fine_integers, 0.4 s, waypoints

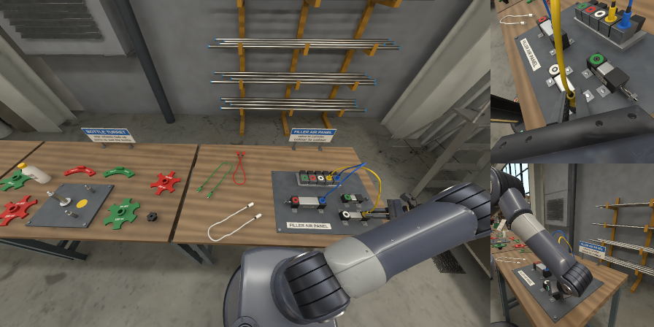R 356 -376 59, 24 72 -65, 95 -31 0, 13. Base. Head 4 50. Camera 17 157 767, 64 4 -76, 7 -100 0
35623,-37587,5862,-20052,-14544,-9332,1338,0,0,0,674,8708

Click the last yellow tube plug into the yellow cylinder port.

35632,-37578,5806,-20046,-14536,-9334,2638,-3,-5,0,681,8708
